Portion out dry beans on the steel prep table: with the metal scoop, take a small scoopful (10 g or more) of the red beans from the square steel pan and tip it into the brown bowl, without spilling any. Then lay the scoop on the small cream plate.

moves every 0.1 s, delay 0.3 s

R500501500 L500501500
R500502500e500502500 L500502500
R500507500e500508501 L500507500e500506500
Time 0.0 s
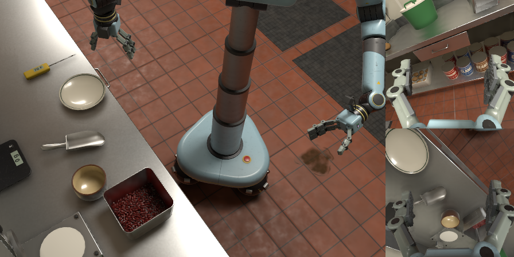C557 R439744481500600500598500482104e405656545 L611784418423520439451543576104e657735523

R500513500e500515501 L500513500e500512500
R500520501e500519500 L500519501e500518500
R500525500e501513494 L500525500e498522500
R501529500e502504487 L500530500e496525498
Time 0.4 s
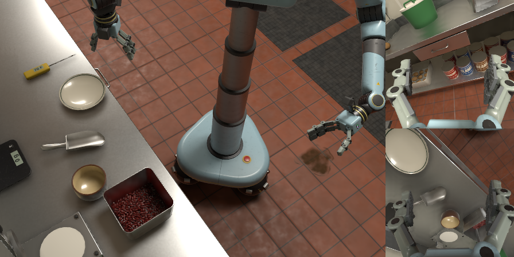C557 R439747481500600500598500482104e405659546 L611787418423520439451543576104e657738523

R501526499e501509491 L500527500e497524499
R500524499e500520498 L500524500e500522500
R500522500e500526502 L500521500e501522500
R500523501e500525502 L500522501e501522500
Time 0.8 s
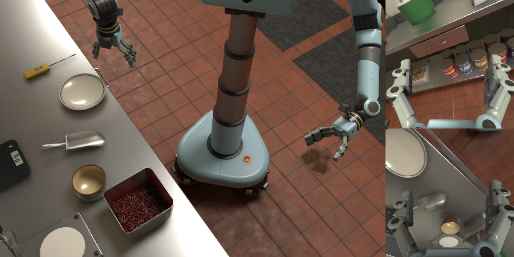C557 R439757481499600500598501482104e405663542 L611798418423520439451542576104e655747522

R500523500e500523501 L501523500e500522500
R500522500e500525502 L501523500e501521500
R500521500e500524502 L500522500e500521500
R501522500e500523501 L500521500e500521500
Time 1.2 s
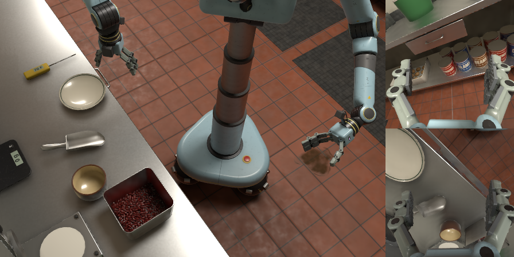C557 R439766481500600500598500482104e405673543 L611806418423520439451543576104e656756522

R500522500e499534507 L500522500e501522500
R500524500e499547513 L500524500e500523500
R500524500e499561518 L500524501e500524500
R500525500e501563517 L500525501e500524500
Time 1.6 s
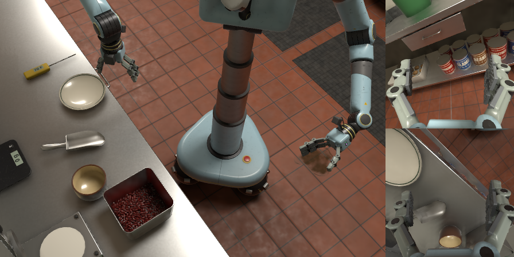C557 R439775481500600500598500482104e405684544 L611815418423520439451543576104e656765522

R501523500e501546508 L500523500e501523500
R501519500e500518497 L500518499e504520501
R501512500e499500494 L500511499e504513501
L500505500
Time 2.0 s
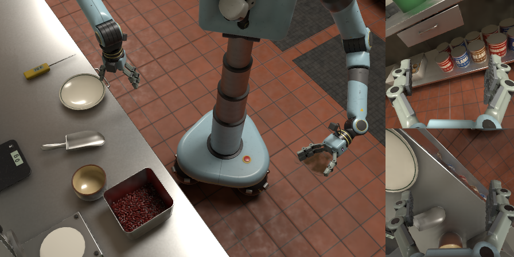C557 R439784481500600499598500482104e405707550 L610825418423520439451543576104e656775522

hold
hold
hold
hold
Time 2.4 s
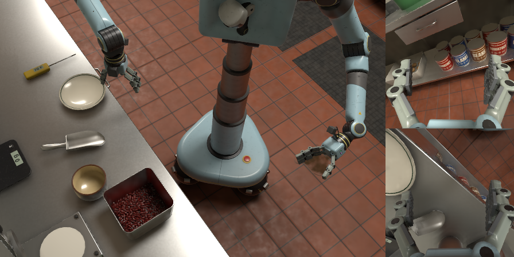C557 R439787481499600500598501482104e404707548 L611827418423520439451543576104e657778523

R487498489497496502464e500504501
R472495478495491504500e500504503
R459492471493488505500e500510502
R454491469493486506500e501519505
R451489470493485507500e501522503
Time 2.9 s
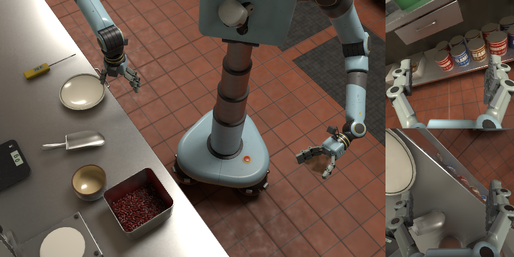C557 R436786478498600497599502485100e404708549 L611828418423520439451543576104e657778523

R451489473494484508500e502526501
R449488475495484509500
R448489477496484509500
R447490481497483508500
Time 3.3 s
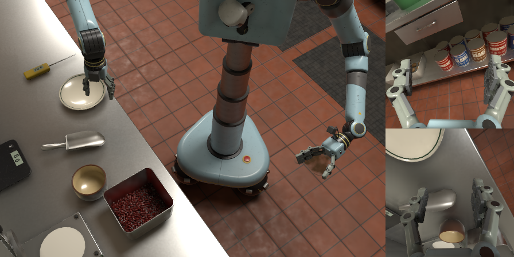C557 R418782466492599488599509505068e405716550 L610828418423520439451543576104e657778523

R447492484498482508500
R450494487500481508500
R454496489501480507500
R460500492502480505500
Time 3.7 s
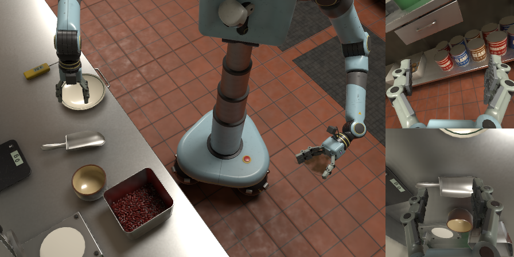C557 R397777458486597480594519527068e406726548 L610828418423520439451543576104e657778523

R465503494502481504500
R472505494503481503500
R477507495503480502500
R483509494503480501500
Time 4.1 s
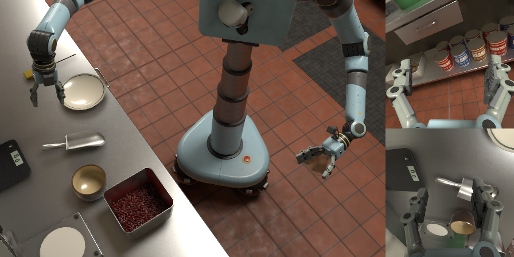C557 R379776454485596478582525552068e409736541 L610828418423520439451543576104e657778523

R487510494503480500500
R491511494502481499500
R495512493502481499500
R499512492502480498500
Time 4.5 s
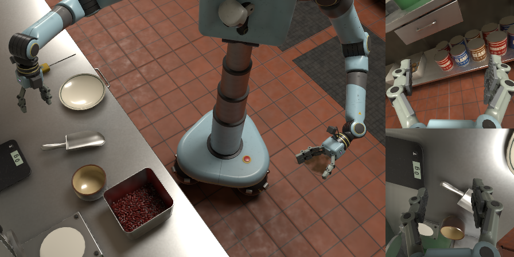C557 R370779451491597479562522576068e412742532 L610828418423520439451543576104e657778523

R502511491501480498500
R504510491501481497500
R506510491501481497500
R508510490500481497500
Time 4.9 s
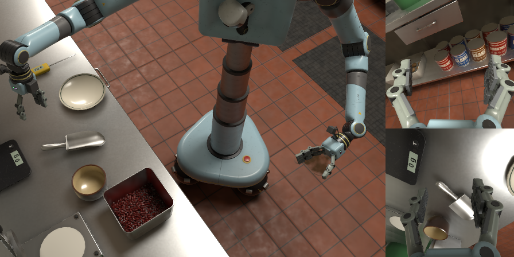C557 R369783449499598480542519589068e414744523 L610828418423520439451543576104e657778523

R510510489499480496500
R512509489499480496500
R514507488499481496500
R515506488499481496500
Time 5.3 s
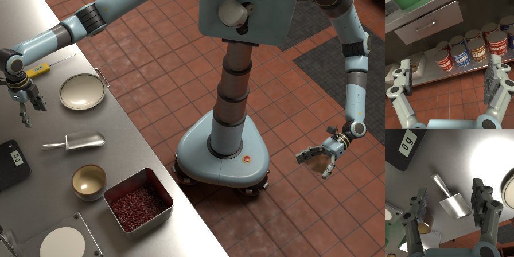C557 R371787445509598481517517597068e417745514 L610828418423520439451543576104e657778523

R515505488498482496500
R514505490498484497500
R512504492499487498500
R507502496499492499500
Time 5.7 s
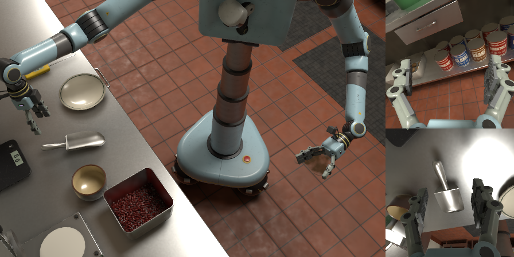C557 R377789440520597484491518598068e420744506 L610828418423520439451543576104e657778523

hold
hold
hold
hold
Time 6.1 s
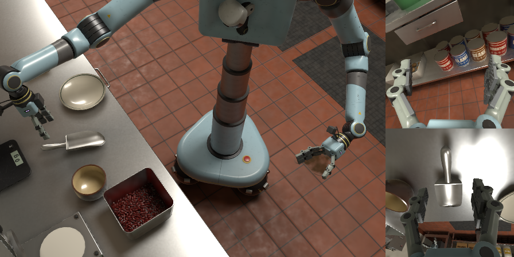C557 R381791437525596485476521595068e422743503 L611828418423520439451542576104e657778523

R501512497500501500472
R501524494
R502534491499501500500
R502535491499501501500
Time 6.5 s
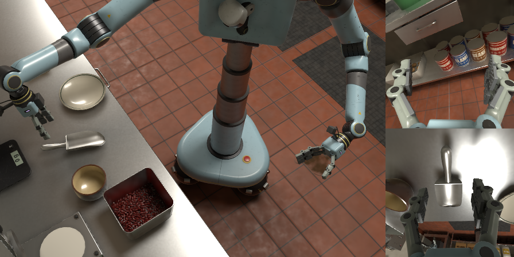C557 R380791437525596485477521595068e422744502 L610828418423520439451543576104e657778523

R503532493
R504526495
R504520496
R504516497
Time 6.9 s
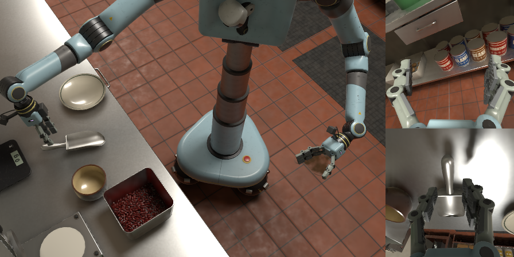C557 R381804434525596484478522595040e425744497 L610828418423520439451543576104e657778523

R502509498
R500504500
hold
R500500501500500500460
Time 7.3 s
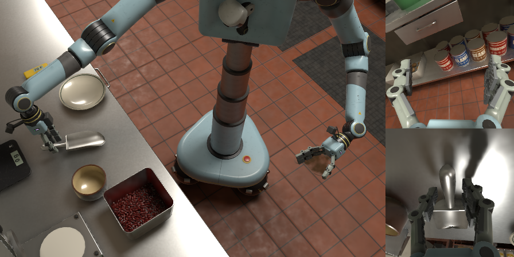C557 R383811432524596484478522595040e427744494 L610828418423520439451543576104e657778523

R500500500
hold
hold
hold
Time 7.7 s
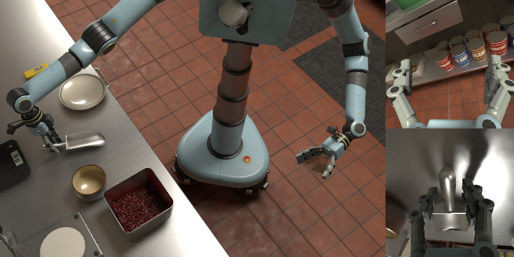C557 R383812432524596484478522595034e427744494 L611828418423520439451543576104e657778523

hold
hold
hold
R503486494500507499500
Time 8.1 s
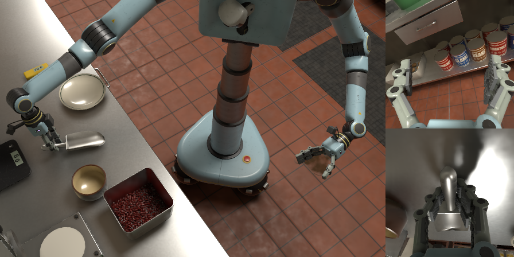C557 R383812432524596484478522595017e427743494 L611828418423520439451543576104e657778523

R506471487500515498500
R509460480500522496500
R513458475500527494500
R515461472500530492500
R516466472500531491500
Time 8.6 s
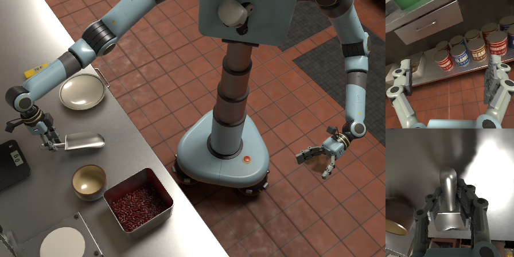C557 R384804428523595481491522597017e426746497 L610828418423520439451543576104e657778523

R517473473499530490500
R517478473499530489500
R518483474500529488500
R518485474500529486500
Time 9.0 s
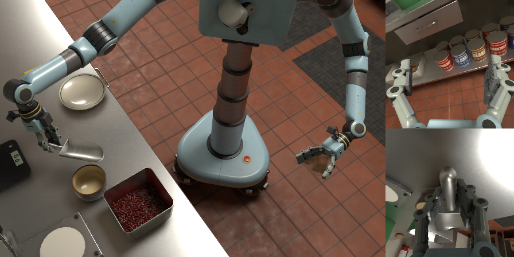C557 R390789417523593471534521592017e427746495 L610828418423520439451543576104e657778523

R519486475500529486500
R519487477500528485500
R520489478500527484500
R520491478500527483500
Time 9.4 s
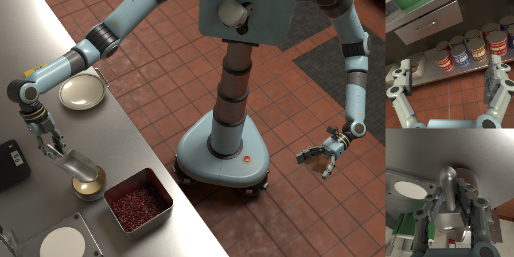C557 R397782407524589461571512570017e430746492 L610828418423520439451542576104e657778523

R521493479500527482500
R522495479501526481500
R522495480501525480500
R522495481501524479500
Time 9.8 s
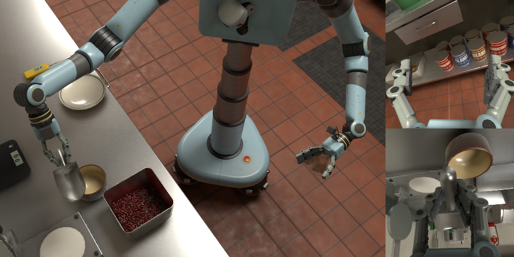C557 R405777397526583451593493537017e433748490 L610828418423520439451543576104e657778523

R522494483501524479500
R522493484502523478500
R523491485502522477500
R523488485503521476500
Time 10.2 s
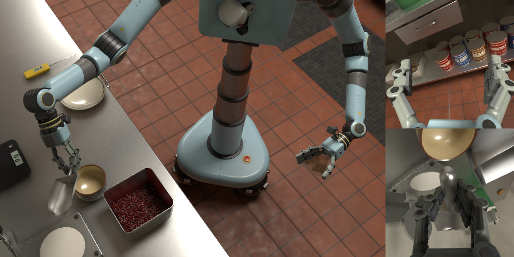C557 R414775389530576443594466503017e436751489 L611828418423520439451542576104e657778523

R523487486503521476500
R524486487503520475500
R523486488504519475500
R524484489504518474500
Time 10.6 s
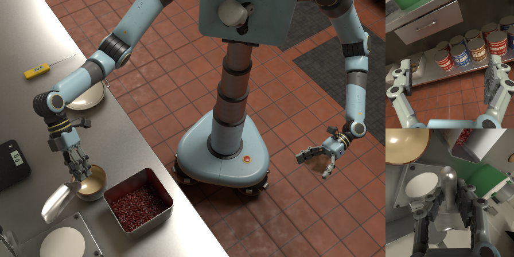C557 R423771383534568435574438475017e440754488 L610828418423520439451543576104e657778523

R523483490505517474500
R523484491505516473500
R523483492505515473500
R524483493506515472500
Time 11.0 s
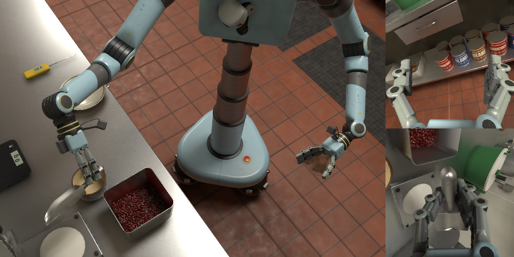C557 R433765378539559429539420455017e443756487 L610828418423520439451543576104e657778523

R524482494506514472500
R523483495507513472500
R523482496507512472500
R522481496508511471500
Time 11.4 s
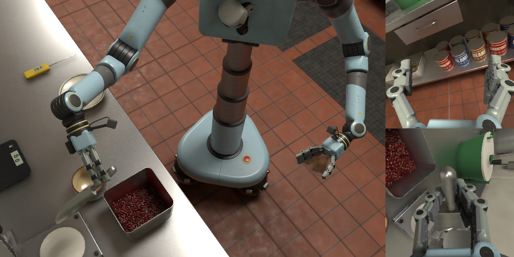C557 R442758374544549425496417444017e446758487 L610828418423520439451542576104e657778523

R523481497508510471500
R522481498508509471500
R522483500509508471500
R521485501509508470500
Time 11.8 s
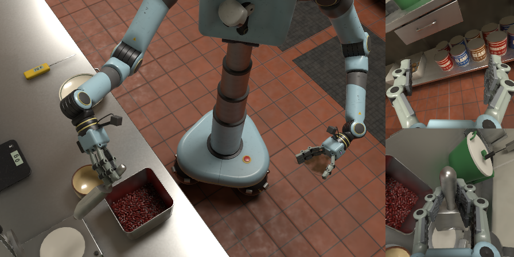C557 R453749372549537421451437439017e449760486 L610828418423520439451543576104e657778523

R522491502510507470500
R521496502510506471500
R517500502509504475500
R513501502507502480500
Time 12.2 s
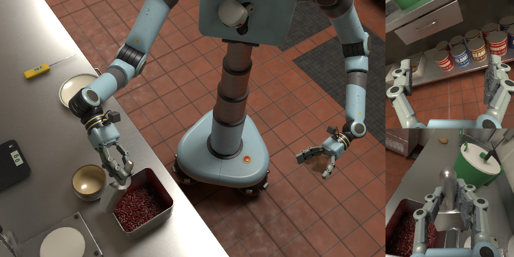C557 R460744372553528420427466440017e452763487 L610828418423520439451543576104e657778523

R508501502504501489500
hold
hold
hold
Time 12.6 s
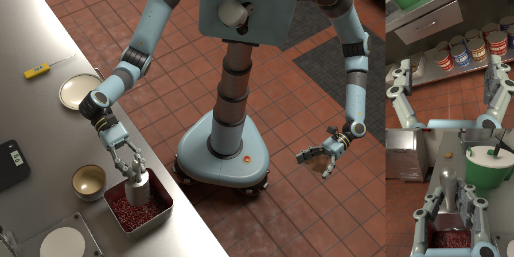C557 R467743373557519420419499442017e455766488 L611828418423520439451542576104e657778523

hold
R494519507493500495500
R488539513486501490500
R484554518483501488500
R485553519484501489500
